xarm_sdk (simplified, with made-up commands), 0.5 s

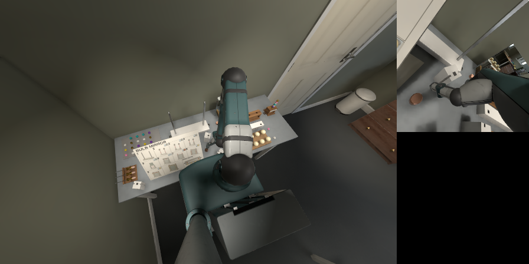R 355 -99 103, -9 -7 -99, 97 -22 -7, 2, tips 79 22 106, 20 38 112, 5 40 110. Base. Head -18 62. Camera 1 153 1028, 45 -14 -88, -31 -95 0
arm.set_servo_cartesian([355.3, -99.0, 102.9, -176.1, 5.2, 77.6])
arm.set_gripper_position(18)
arm.move_thumb(79.2, 21.8, 106.2)
arm.move_index(19.8, 38.1, 111.8)
arm.move_middle(5.0, 39.6, 109.7)
base.move(0.0, 0.0, 0.0)
head.move(-17.9, 62.0)

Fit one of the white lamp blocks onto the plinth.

arm.set_servo_cartesian([384.8, -106.0, 114.9, -169.3, 13.4, 97.5])
arm.set_gripper_position(4)
arm.move_thumb(88.7, 25.6, 98.5)
arm.move_index(20.0, 38.5, 112.1)
arm.move_middle(5.0, 39.5, 109.7)
base.move(-0.1, 0.0, 0.0)
